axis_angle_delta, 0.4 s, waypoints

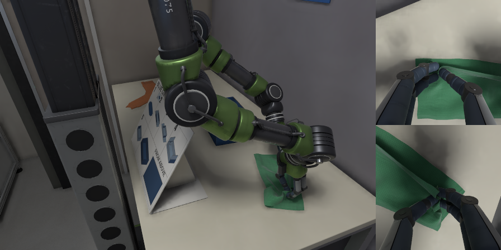R 446 -243 30, 13 -5 -99, 21 -97 8, 0, tips 0 -8 145, 12 3 146, -12 4 146. L 535 -97 34, 33 -16 -93, -45 -89 0, 0, tips 0 9 146, 12 -7 147, -12 -6 147. Base. Camera 0 -667 625, 23 81 -53, 95 -30 -4

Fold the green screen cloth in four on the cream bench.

right position: 0.1 -0.5 0.0; gripper: 2.7; thumb: 0.0 -1.8 0.1; index: 0.0 2.0 0.1; middle: 0.0 2.0 0.1
left position: 0.2 0.5 0.0; gripper: 3.1; thumb: 0.0 2.1 0.0; index: 0.0 -2.0 0.0; middle: 0.0 -2.0 0.0
base: 0.0 0.0 0.0
